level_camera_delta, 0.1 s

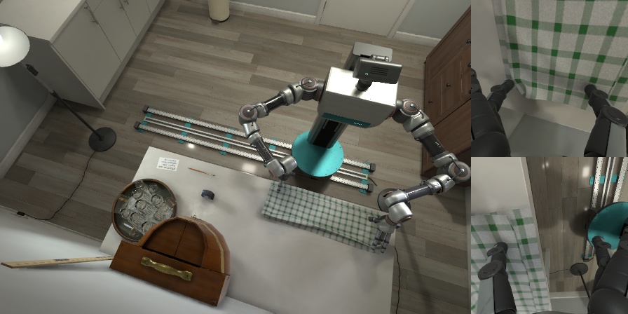R 232 1476 501, 0 100 -1, 31 0 95, 126, tips 0 -77 144, 23 103 129, 0 74 147, -23 103 129. L 712 1457 191, -8 97 -24, 30 26 92, 111, tips 0 65 145, 23 -102 129, 0 -63 146, -23 -102 129. Base. Camera 2272, -3 92 40, 100 3 0

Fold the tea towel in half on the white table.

R493502508501500500500t500502500i500500500m500500500r500500500 L493501509500500500501t500501500i500500500m500500501r500500500 B500500500
